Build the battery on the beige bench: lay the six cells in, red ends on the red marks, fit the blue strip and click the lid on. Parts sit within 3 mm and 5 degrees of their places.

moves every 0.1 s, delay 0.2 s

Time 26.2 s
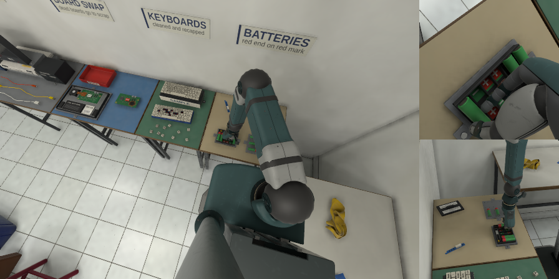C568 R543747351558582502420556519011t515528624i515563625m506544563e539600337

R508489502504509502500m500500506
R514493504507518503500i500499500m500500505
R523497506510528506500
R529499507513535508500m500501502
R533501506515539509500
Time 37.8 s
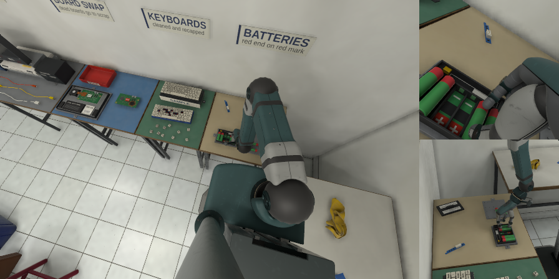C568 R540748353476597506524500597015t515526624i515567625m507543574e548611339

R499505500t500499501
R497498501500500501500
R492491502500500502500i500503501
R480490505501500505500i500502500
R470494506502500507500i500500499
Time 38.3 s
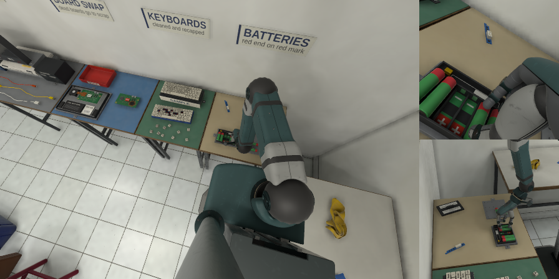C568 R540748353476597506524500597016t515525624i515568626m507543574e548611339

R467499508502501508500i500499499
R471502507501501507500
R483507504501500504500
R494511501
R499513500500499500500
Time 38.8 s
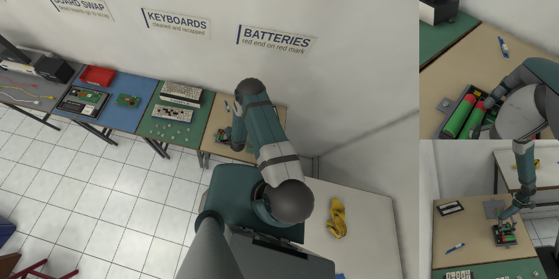C568 R525746356465593508525501597016t515525625i515569625m507543574e538610337

R499514500
R499513500t501501500
R499510501t501500500
R500503501t501501500
R499495501t501505499i501496499m500500499
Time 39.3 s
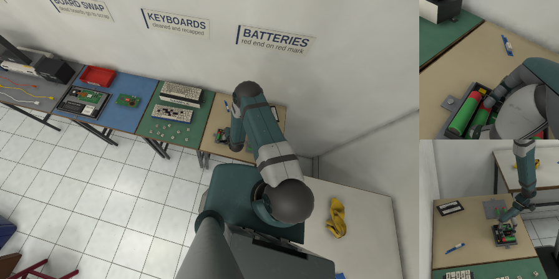C568 R524748357464593508524501597016t514526624i515570625m507543574e536613338

R494491502500501502500t502508498i502492498m500500497
R489490502500501503500t500499500i500500501m499500500
R489496502500501503500t500496501i499503501
R491503502500501503500
R495510502501500501500
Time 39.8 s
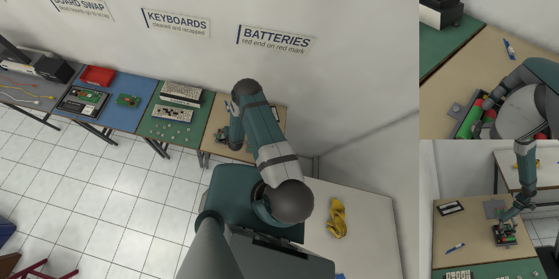C568 R522745357462592508525502597008t515531623i516564624m506543572e535610337

R498513501
R499514500501499499500t500498500
R499513500501499499500
Ri500502501
hold
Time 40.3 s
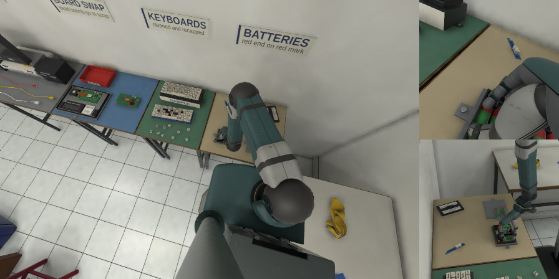C568 R519748358460591509525501597014t516526624i515567625m506543574e533614337

Rt499503500i500497500m500500499
Rt499508499i500494499m501500497
Rt499510498i500492498
R499504500t499505499i500496499m500500499
R501496498t498494501i500506501m500500501
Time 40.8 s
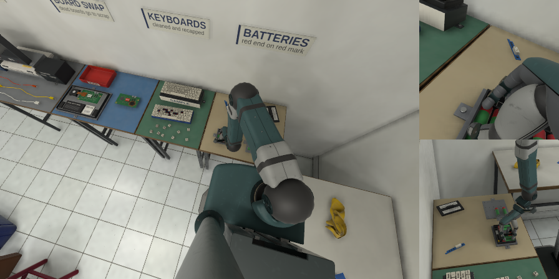C568 R519748359461591510524500597011t517528623i516565624m506543572e533614337

R505486497500500499500t498486502i499512502m500500502
R513478496501500497500i499511502m500500502
R531483493502500493500
R547493489502501490500
R558500487502501487500
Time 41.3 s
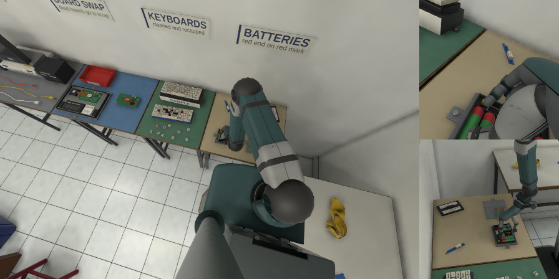C568 R523742357464593510524498597023t515520624i515574626m507543573e535609337

R562502486502501485500
R564503486501501485500
R564503486500502484500
R562503487499502485500
R556503488499502486500
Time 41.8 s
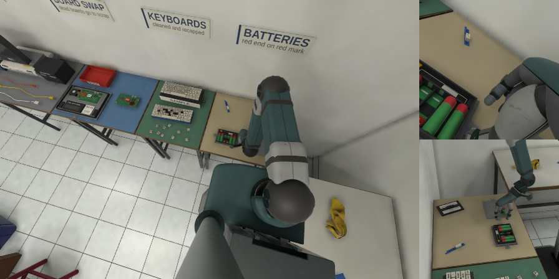C568 R555743351487598514524489596025t515519624i515575626m506543574e557609339

R540502490499501490500
R524501494499501494500
R511501498499500497500
hold
hold
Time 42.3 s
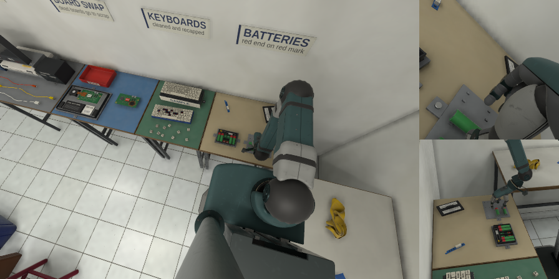C568 R575744346505599513524486596025t515519624i515575626m506543574e576611336

hold
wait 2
R501502500
R501504499
R501508499
R501511500
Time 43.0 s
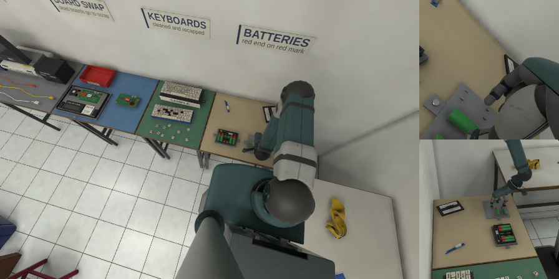C568 R577744346506599512524487596025t515519624i515575626m506543574e577611336

R501513500500500500500
R501512500
R500509500
R500506500
R500503500
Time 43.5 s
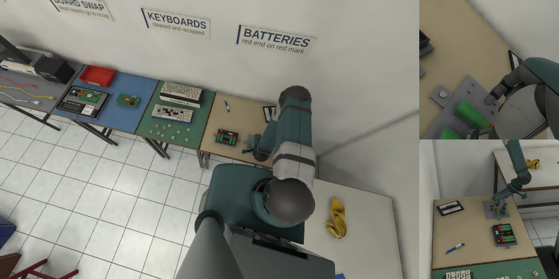C568 R577750346506599512524487596025t515519624i515575626m506543574e578616335

hold
hold
Rt500505500i500493499
hold
Rt500505500i500493500
R500501500t500505500i500495500
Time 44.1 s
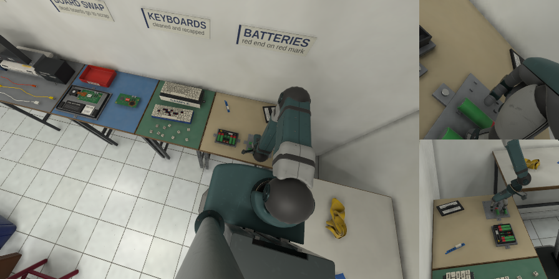C568 R577751346506599512524487596022t515521624i515571626m506543574e578618335

Rt500504500i500495500
Rt500504500i500494500
Rt500505500i500495500
Rt500505500i501495500
Rt500505500i501494500
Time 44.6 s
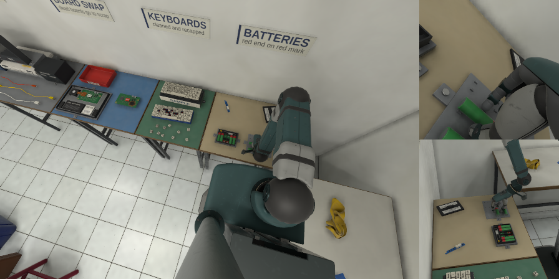C568 R577751346506599512524487596012t515527624i515563626m506543574e578618335

Rt500505500i501494500
Rt500502499i500498499
Rt500507498i501493497m500500499
Rt501511496i502489495m500500497
Rt501513496i502487495
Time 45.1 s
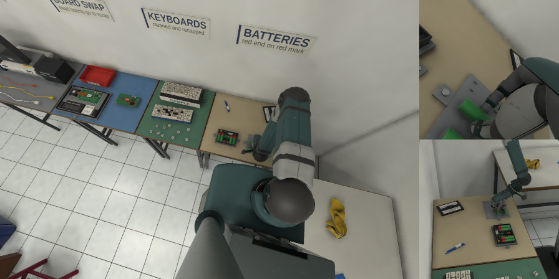C568 R577751346506599512524487596006t515530625i516559626m506543574e578618335

Rt501513496m500500497
Rm500500497
Ri502488496m500500497
Rm500500497
hold
Rm500500497
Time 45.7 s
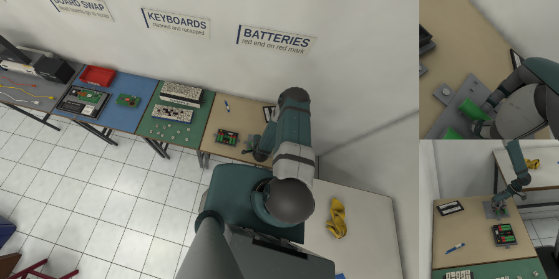C568 R577751346506599512524487596004t515531624i516558625m507543569e578618335

hold
hold
R500498500m500501497
R500495500
R500490500
R500484500
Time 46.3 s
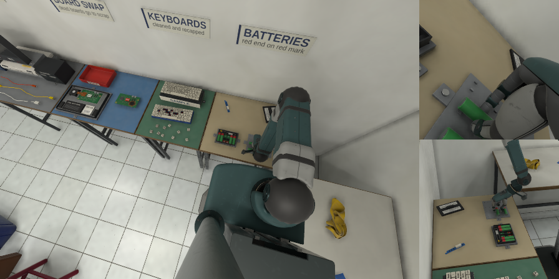C568 R577751346506599512524487596005t515532624i516558625m507544564e578618335

R499481501500501502500
R496481501499504505500
R490485503496509512500
R481491506493516520500
R473497508490523526500
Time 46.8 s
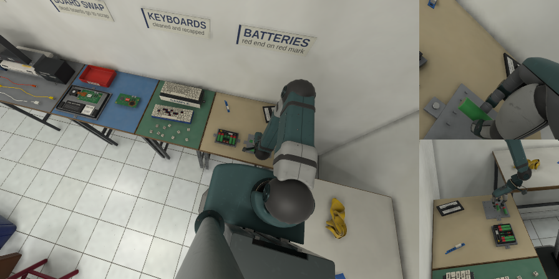C568 R575743346501599511528489595005t515532624i516558625m507545563e577610336

R467501509487528529500
R464502509485532528500
R462502508483535525500
R461501507482537522500
R460501507481538517500
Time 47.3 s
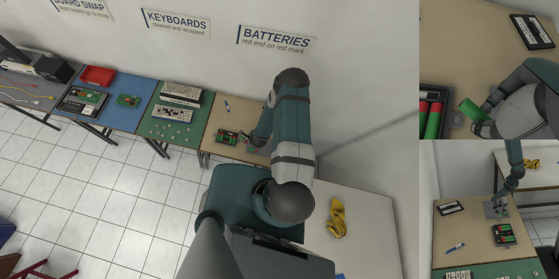C568 R558742350458591500565530570005t515532624i516558625m507545563e567599338

R460502506480538513500
R460504506480537508500
R466506505483532503500
R475508503487524500500
R485508501492515499500
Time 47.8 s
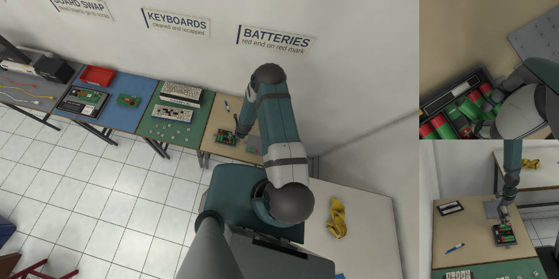C568 R538742353439579506579560509005t515532624i516558625m507545563e548596338

R493507500496507499500
R498504500499502500500
hold
R501500500
hold
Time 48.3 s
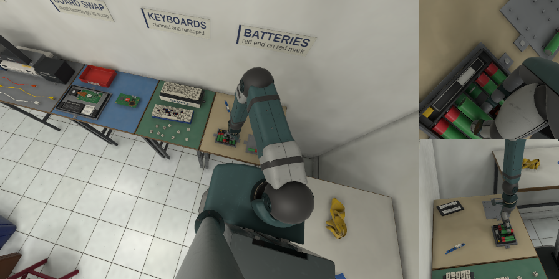C568 R531746354442581511578559481005t515532624i516558625m507545563e540599338

hold
R501501501
R501502501499500500500
R501504502
R501505502499500500500
R501504501
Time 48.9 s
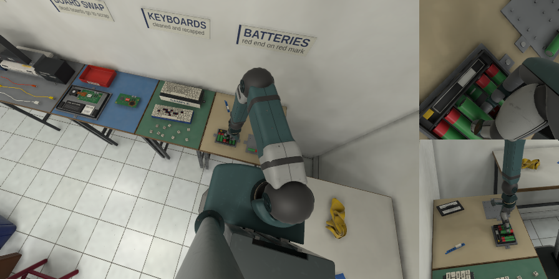C568 R531747354442581510578559480005t515532624i516558625m507545563e541600338

R501502500
R500502499
R500503499
hold
hold
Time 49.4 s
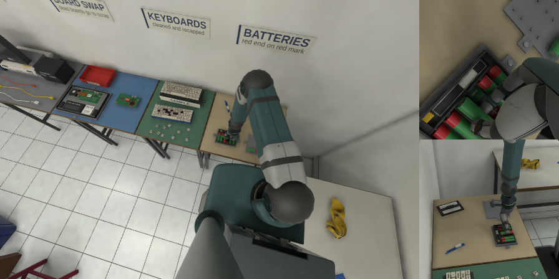C568 R532748355442581510578559480005t515532624i516558625m507545563e541602338

hold
Rt501506498i501494498
R500499500t500501500i500500501
R500498500t500498500i500502500
R500497500t500496500i499504500
R500494500t500490500i499513499m500500502
R500491500t500489500i499516500m500497504
R501489500t500492500i500512500m500499507
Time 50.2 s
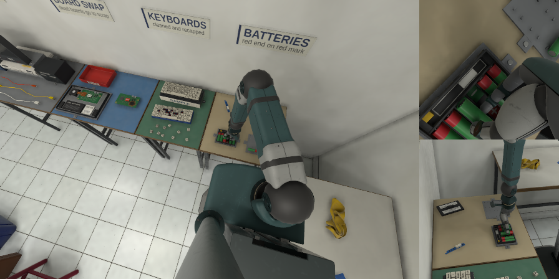C568 R532748354442581510578559480008t515529624i516559626m507544563e541602338

R503488499501498500500m500500506
R509490496504491501500m500501506
R517493494508483501500m499501505
R527498490514474500500
R534500487518466497500m500500502
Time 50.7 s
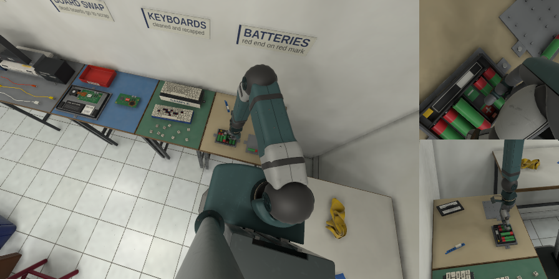C568 R533743354441580508579560486025t515519624i515575625m507543571e543596338

R537501484520462492500
R537501484521462487500
R537501483520463482500
R536501482519464478500
R535501481517465474500
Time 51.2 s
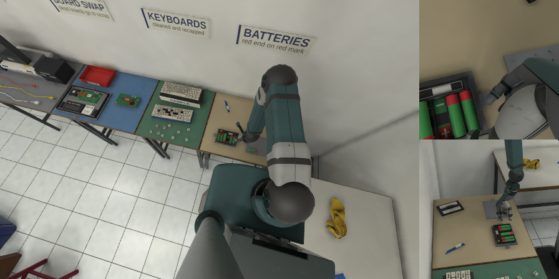C568 R548743348444583500575550543026t515518624i515575625m506543574e559598339

R533500482516468471500
R529501483513472471500
R524501486510478474500
R516501490506486481500
R509501495503493490500
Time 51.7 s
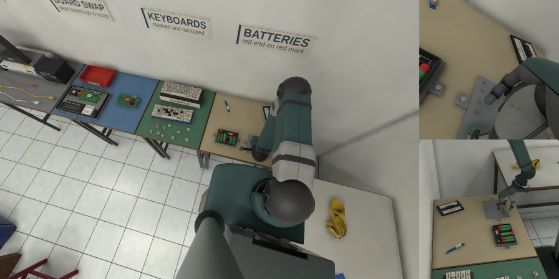C568 R567743339485599505542502591026t515518624i515575625m506543574e574609337

R503501498501497496500
R501500500
hold
hold
R500502500t500505500i500495500
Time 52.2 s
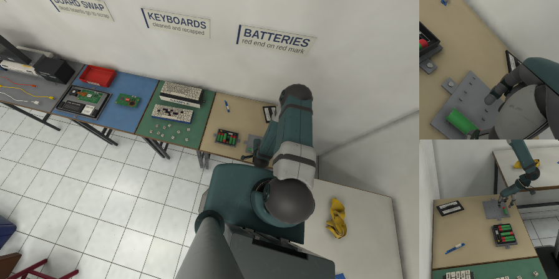C568 R574744336507599512523487596026t515518624i515575625m506543574e578615336

R500505499
R500508499i500495500
R500511499t500504500i500495500
R500512499i500495500
R500512499t500503500i500495500
R500509500t500504500i500495500
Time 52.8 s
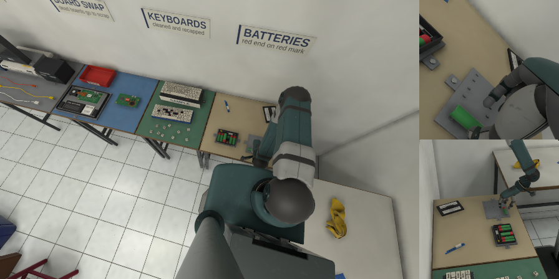C568 R574747335507599512524487596018t515523624i515569625m507543574e578618335

R500506500t500504500i500495500
Rt500504500i500495500
Rt500504500i500495500
R501500500t500504500i501495500
Rt500504500i501494500
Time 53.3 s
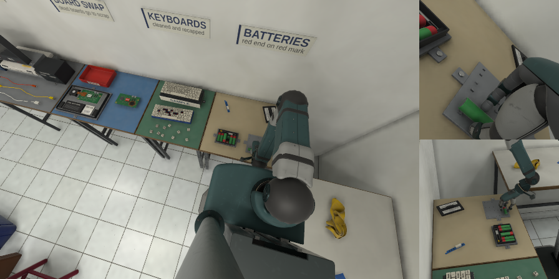C568 R574751335507599512524487596009t515529624i516562626m507543574e578622335

Rt500503499i501496498
Rt500507498i501492497m500500497
R500499500t501512496i502488495
R500495500t501513496m500500497
R500489500t501513496i502487495m500500497
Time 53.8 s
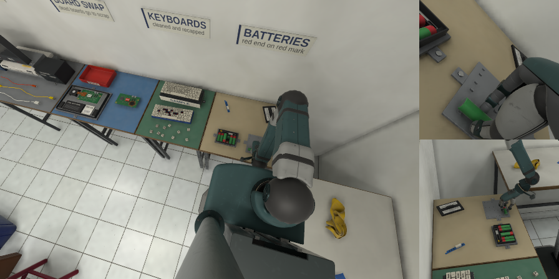C568 R574751335507599512524487596005t516531624i516558625m507543574e578622335

R500484500m500500497
R499482501500501502500m500500497
R497481502499503505500i502487496m500500497
R492485506497509512500
R485491511493516520500m500500497
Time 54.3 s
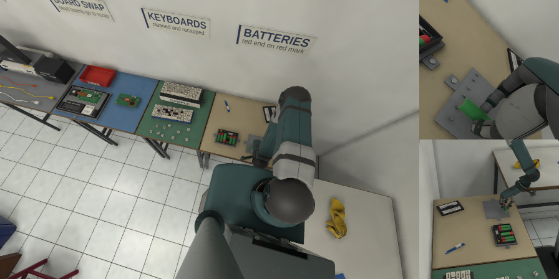C568 R574745335506599512524487596004t516532624i516558625m507544569e578616335

R478497515490523526500
R474500517487529529500m500500497
R471502517485533528500
R470502517483535525500
R469502516482536521500m500501498
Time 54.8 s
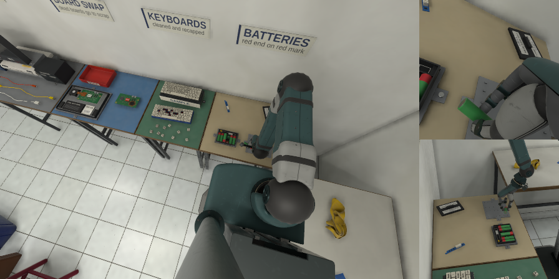C568 R564741340472596502554514583004t515532624i516558626m507544565e571603337

R468501515481537517500
R468502514480538513500
R468504514480538508500
R472506512483533504500
R479508508487524501500
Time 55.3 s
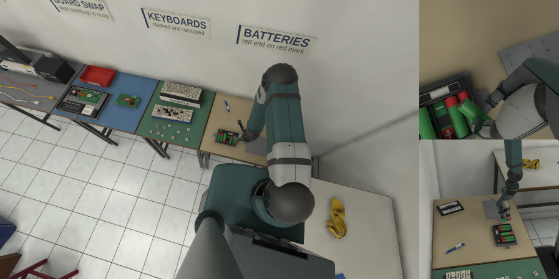C568 R546742349441581503579557524005t515532624i516558626m507545562e555596338

R487508504492514500500
R495507502496507500500
R499504500
R501502500500500500500
hold
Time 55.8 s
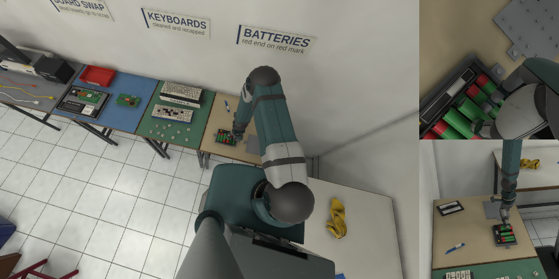C568 R536746353442580510578559481005t515532624i516558626m507545562e545599338

hold
hold
Rt503512497
R501501500501500500500
R501503500502501500500
R502503501503501500500
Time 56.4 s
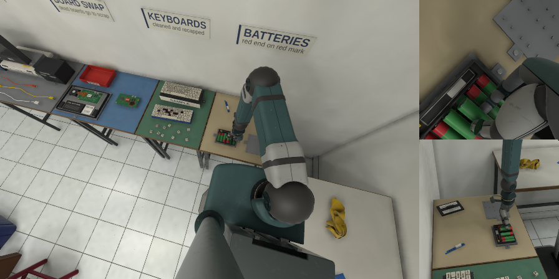C568 R536746353442580510578559481005t515532624i516558626m507545562e545599338

R502503501
R501502500502501500500
R500502499
R500502498
hold
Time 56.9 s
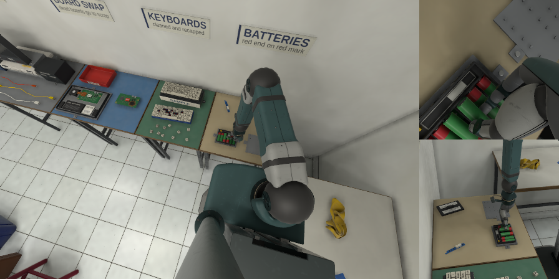C568 R537747353441580514578560482005t517531625i516557625m507545562e546600339

Rt500514496i501490496
hold
hold
R499500499t500507498i501495498
R499499499t501500500i501500500
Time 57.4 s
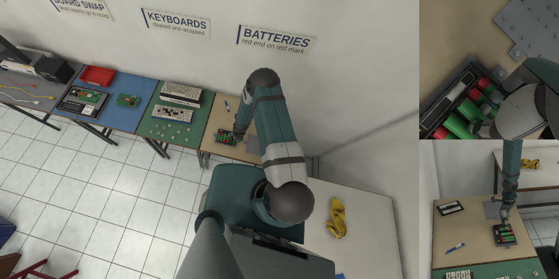C568 R537748353441580515578560482006t517530625i516556625m507545562e546601339

R500498500t500498500i500502500
R500496500t501496500i500504500
R500494500t500492500i499511500m500500502
R500493500t499496499m500499507
R500492500501498500500t498499499m500499505
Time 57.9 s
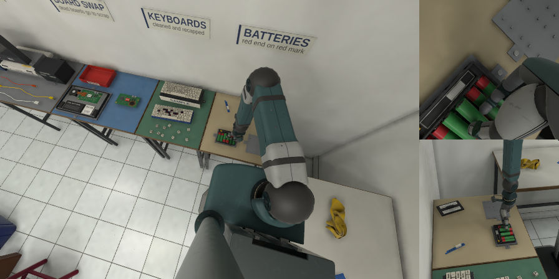C568 R537747353441580514578560482009t517527625i516558625m507545562e545600338

R500492501502495500500m500499508
R500494501506487500500t499502500m499500506
R500496501511477499500m500500502
R499498502516467497500m500500502
R498499502519462494500m500500502
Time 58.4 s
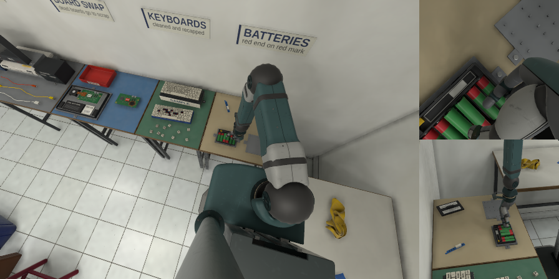C568 R537743353440579512579561492017t515524624i516568625m507543571e546596338

R498499502520460491500
R497499501521460488500
R496498500521461486500
R495498500521462484500
R494499500520466483500
